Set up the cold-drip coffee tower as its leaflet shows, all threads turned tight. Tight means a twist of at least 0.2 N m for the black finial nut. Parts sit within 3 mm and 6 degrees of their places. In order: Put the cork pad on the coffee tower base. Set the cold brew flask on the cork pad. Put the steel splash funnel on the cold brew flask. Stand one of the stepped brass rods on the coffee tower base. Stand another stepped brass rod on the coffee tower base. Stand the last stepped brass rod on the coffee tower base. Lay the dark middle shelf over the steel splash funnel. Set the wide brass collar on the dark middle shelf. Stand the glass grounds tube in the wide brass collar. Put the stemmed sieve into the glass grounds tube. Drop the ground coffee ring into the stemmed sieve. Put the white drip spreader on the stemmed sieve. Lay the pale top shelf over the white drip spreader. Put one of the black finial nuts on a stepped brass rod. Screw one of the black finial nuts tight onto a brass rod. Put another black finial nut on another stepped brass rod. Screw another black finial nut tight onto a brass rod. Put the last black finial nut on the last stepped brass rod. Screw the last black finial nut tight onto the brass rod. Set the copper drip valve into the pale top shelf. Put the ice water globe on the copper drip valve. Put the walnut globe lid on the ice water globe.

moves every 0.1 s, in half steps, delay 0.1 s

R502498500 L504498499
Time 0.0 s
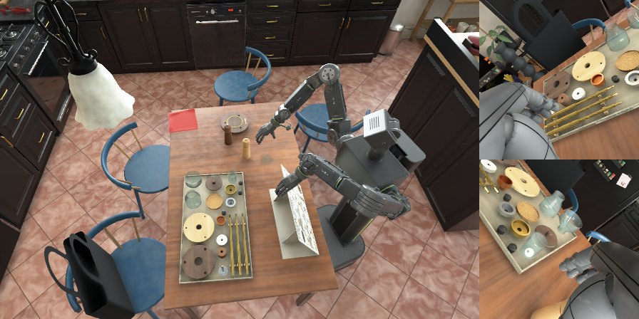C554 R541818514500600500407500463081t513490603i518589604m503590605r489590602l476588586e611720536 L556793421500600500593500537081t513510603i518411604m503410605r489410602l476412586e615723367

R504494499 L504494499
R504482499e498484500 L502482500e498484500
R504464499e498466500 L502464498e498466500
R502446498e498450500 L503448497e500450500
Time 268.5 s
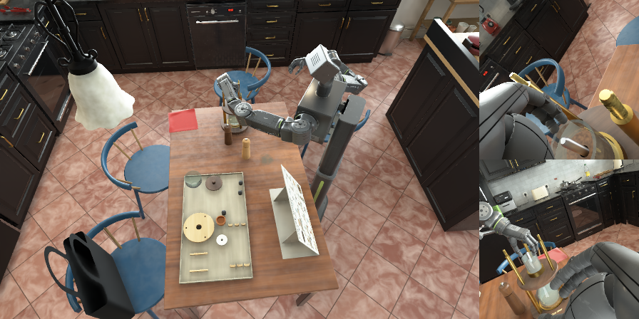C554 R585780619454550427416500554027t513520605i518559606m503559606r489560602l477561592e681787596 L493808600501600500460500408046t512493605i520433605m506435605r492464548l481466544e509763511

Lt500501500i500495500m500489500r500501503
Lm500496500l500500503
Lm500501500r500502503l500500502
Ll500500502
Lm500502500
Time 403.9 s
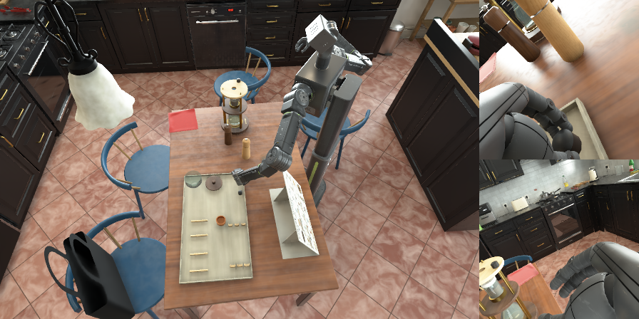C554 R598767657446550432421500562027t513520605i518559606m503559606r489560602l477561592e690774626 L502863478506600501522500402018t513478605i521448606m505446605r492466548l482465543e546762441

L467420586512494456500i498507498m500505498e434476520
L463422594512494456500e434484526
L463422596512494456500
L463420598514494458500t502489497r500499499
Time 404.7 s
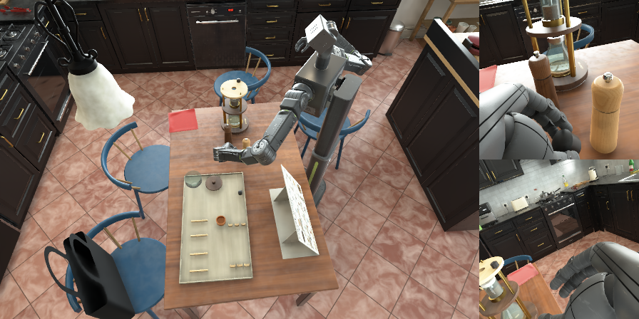C554 R597767657447550432421500562027t513520605i518559606m503559606r489560602l477561592e690774626 L493835509552584515528500404018t513477605i520448606m505446605r491465547l482465543e529761449

L487416606504492496500
L493416606502492500500
L499416606502492500500
L505416606502492500500
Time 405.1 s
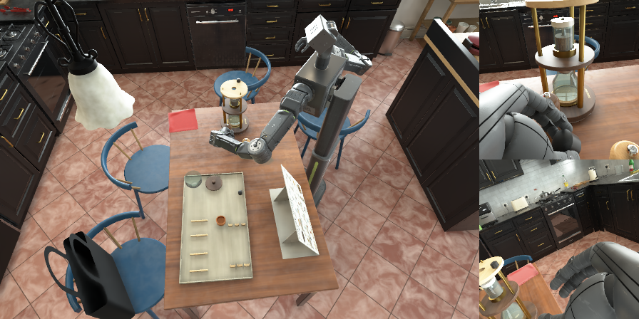C554 R597767657447550432421500562027t513520605i518559606m503559606r489560602l477561592e690774626 L490821528556581519532500405018t513477605i520448606m505446605r491464547l482465543e525762452

L511416606
L515416606502494502500
L523416606498494512500
L529416606494492522500
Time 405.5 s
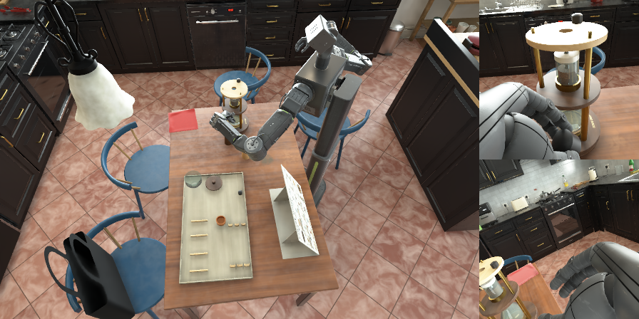C554 R597767657447550432421500562027t513520605i518559606m503559606r489560602l477561592e690774626 L491806546555581520535500406018t513477605i520448606m505446605r491464547l482465543e520765458

L535416604490492532500
L537416604488492536500e448502566
L539416604486492538500e439500588
L539418602484492540500e433494606
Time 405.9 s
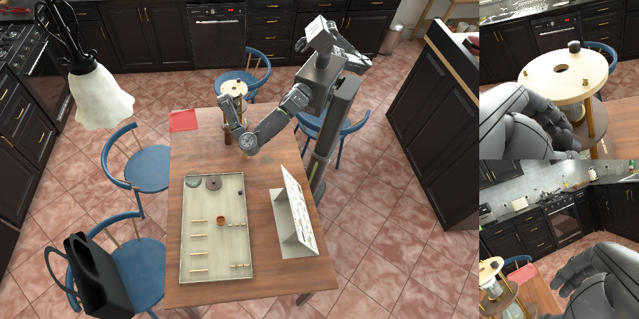C554 R597767657447550432421500562027t513520605i518559606m503559606r489560602l477561592e690774626 L496792565541590517539500408018t513477605i520448606m505446605r491464547l482465543e513767467

L537428596484492540500t500489497r500499500e433480614
L535444586484494540500e439464610
L526478562486494536500e457462584
L518510538488496530500e472466550
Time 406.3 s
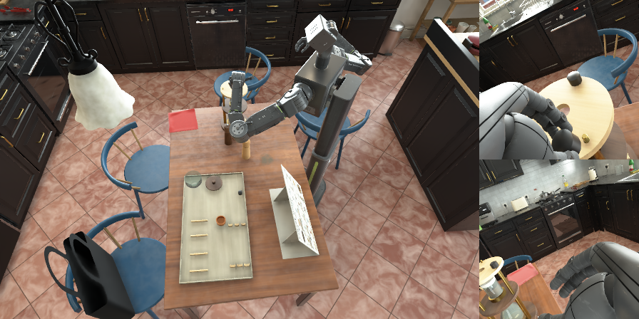C554 R597767657447550432421500562027t513520605i518559606m503559606r489560602l477561592e690774626 L502780582517598509542501409018t512477604i520448606m505446605r491464547l482465543e501764486

L510534516492498520500e488480522
L504540502e496486502
L502530496498500504500e500492496
hold
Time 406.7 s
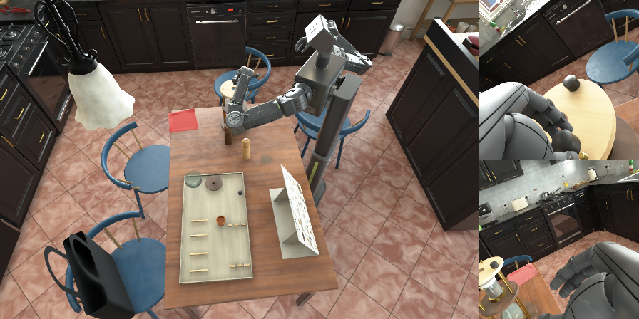C554 R597767657447550432421500562027t513520605i518559606m503559606r489560602l477561592e690774625 L504784587503600503544502410018t512477604i520448606m505446605r491464547l482465543e498760492

L500504498
hold
hold
hold
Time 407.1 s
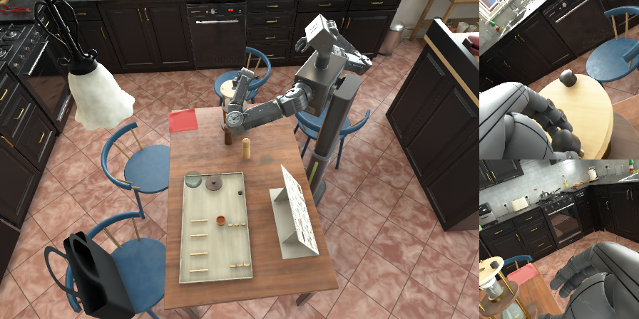C554 R597767657447550432421500562027t513520605i518559606m503559606r489560602l477561592e690774625 L504786587502600503544501410018t512477604i520448606m505446605r491464547l482465543e498759492

hold
L502498496
L502498494
hold
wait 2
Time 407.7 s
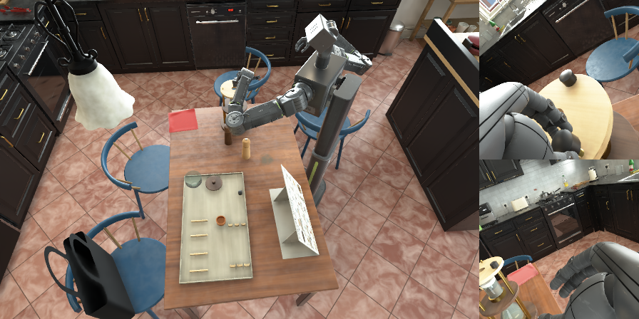C554 R597767657447550432421500562027t513520605i518559606m503559606r489560602l477561592e690774625 L504786586503600503544501410018t512477604i520448606m505446605r491464547l482465543e498759491

L500504498
L498508498502500498500e500494496
L498512498502500496500e498486490
L498512496e498486490
L498512496502500498500
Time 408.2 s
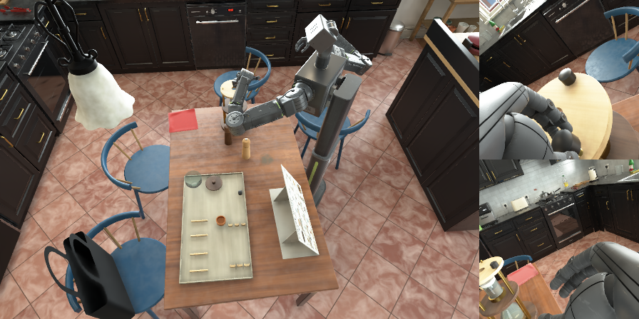C554 R597767657447550432421500562027t513520605i518559606m503559606r489560602l477561592e690774625 L503787586504600503544501410018t512477604i520448606m505446605r491464547l482465543e498758491

L500512496
L500512498
L502514500
hold
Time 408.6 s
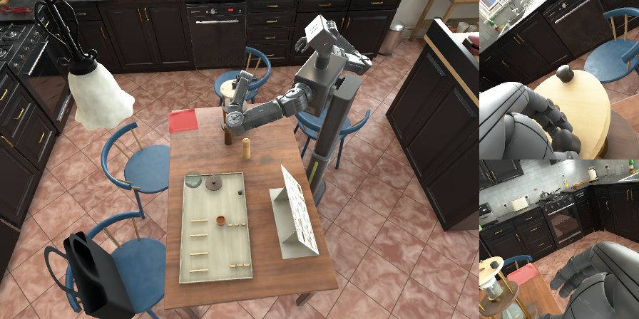C554 R597767657447550432421500562027t513520605i518559606m503559606r489560602l477561592e690774626 L503790586505600504544502410018t512477604i520448606m505446605r491464547l482465543e498758490

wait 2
Lt501491498i499505499m500503499
Lt500497500i500502500m500501500
Lt500501500i500499500m500499500
Lt500501500i500499500m500499500
Lt500502500i500498500m500498500
Lt500502500i500497500m500497500
Lt500505500i500493500m500494500r500501501l500501501
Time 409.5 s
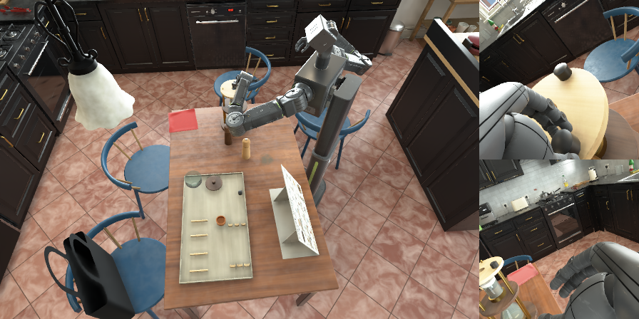C554 R597767657447550432421500562027t513520605i518559606m503559606r489560602l477561592e690774626 L503791587505600504544502410022t512480605i520446606m505444605r491464547l482465543e498758490

Lt500505500i500491499l500500502
Lt501503500i499494499r500502505l500501503
Lr500501503l501502505
L500500498m500499500r500501503
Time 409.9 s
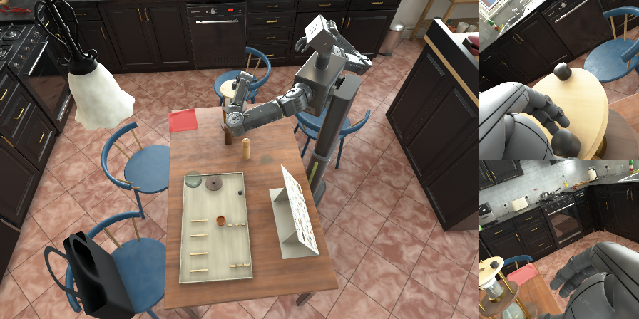C554 R597767657447550432421500562027t513520605i518559606m503559606r489560602l477561592e690774626 L503791586505600504544502410033t512484605i520438605m505439605r492465549l481465545e498758490

Lt500499500r500500504l500500502
Ll500500501
Lr500500503l500500502
hold
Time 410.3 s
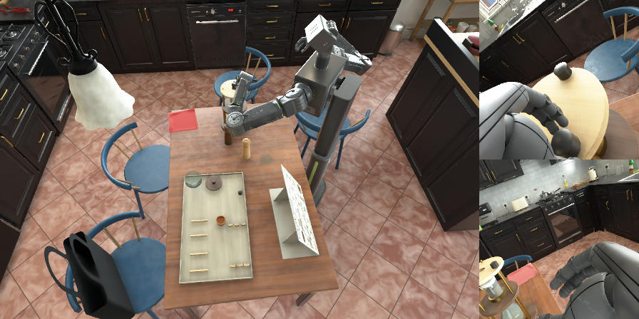C554 R597767657447550432421500562027t513520605i518559606m503559606r489560602l477561592e690774626 L503791587505600504544502410033t513484605i520438605m505438605r492466554l482466548e498758490

Lr500500501
hold
L500498498498500502500
L500498496496500506500
L500498496494500508500
L500498496494498508500e494486510
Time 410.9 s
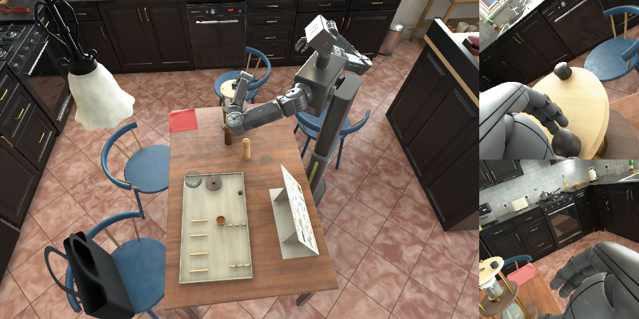C554 R597767657447550432421500562027t513520605i518559606m503559606r489560602l477561592e690774626 L503791586503600503544501410033t513483605i520438605m505438605r492466555l482467550e498758490

hold
hold
hold
hold
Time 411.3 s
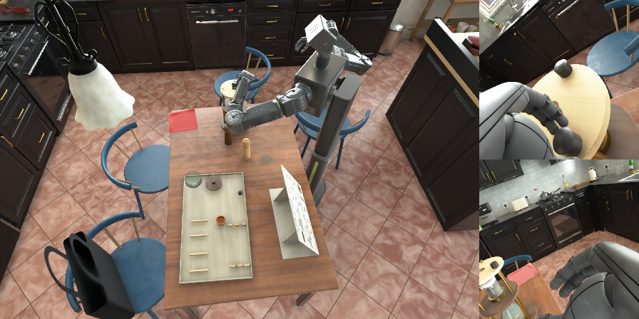C554 R597767657447550432421500562027t513520605i518559606m503559606r489560602l477561592e690774626 L503791586500600500545500411033t513483605i520438605m505438605r492466555l482467550e497757491

Lt500494500i500504500m500505500
hold
Li500504500
Lt500495500i500504500m500505500
Lt500500499i500504500m500505500
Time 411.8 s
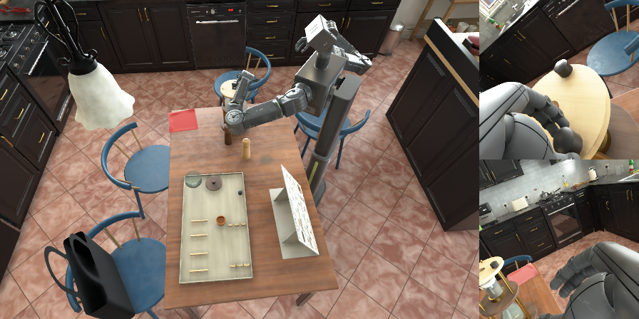C554 R597767657447550432421500562027t513520605i518559606m503559606r489560602l477561592e690774626 L503791586500600500545500411024t513479605i520442605m505442605r492466555l482467550e497757491

Li500504500
Li500499500m500505500
Lt500493499i500501499m500501499
Lt501487498i500503499m500502499r500500498l501500498
